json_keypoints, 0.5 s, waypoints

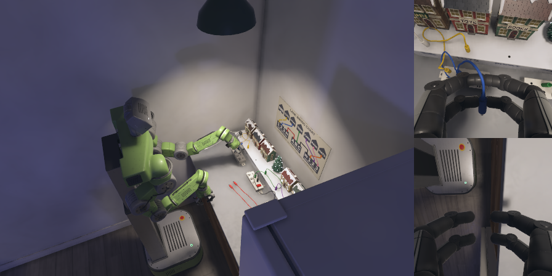R 292 -158 48, 0 0 -100, 100 0 0, 20, tips 19 -18 131, 18 18 131, -18 19 131, -18 -19 131. L 649 70 157, 52 7 -85, 12 -99 -1, 0, tips 18 5 129, 18 -4 129, -18 -11 129, -18 11 129. Base. Camera 77 -1041 1532, 21 67 -71, 93 -36 -7
{"right": {"points": [292.0, -157.4, 168.5, 272.0, -157.7, 48.4, 312.4, -157.8, 48.5], "thumb": [18.8, -18.2, 130.8], "index": [18.4, 18.2, 130.8], "middle": [-18.4, 18.6, 130.9], "ring": [-18.4, -18.9, 130.6]}, "left": {"points": [586.4, 61.5, 259.4, 649.8, 59.8, 157.0, 647.5, 79.6, 157.2], "thumb": [17.8, 5.0, 129.3], "index": [18.4, -4.1, 129.5], "middle": [-18.4, -10.7, 128.5], "ring": [-18.4, 11.1, 128.7]}, "base": [0.0, 0.0, 0.000]}

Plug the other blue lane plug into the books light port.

{"right": {"points": [291.8, -157.3, 168.5, 271.8, -157.7, 48.4, 312.2, -157.8, 48.5], "index": [18.4, 18.1, 130.9], "middle": [-18.4, 19.2, 131.0], "ring": [-18.4, -18.7, 130.5]}, "left": {"points": [608.4, 8.9, 210.7, 722.8, 4.1, 173.7, 721.9, 24.1, 173.5], "thumb": [18.3, -12.0, 115.3], "index": [18.4, 22.3, 106.6], "middle": [-18.4, 15.5, 108.8], "ring": [-18.4, -15.4, 108.8]}, "base": [-0.1, 0.0, 0.000]}
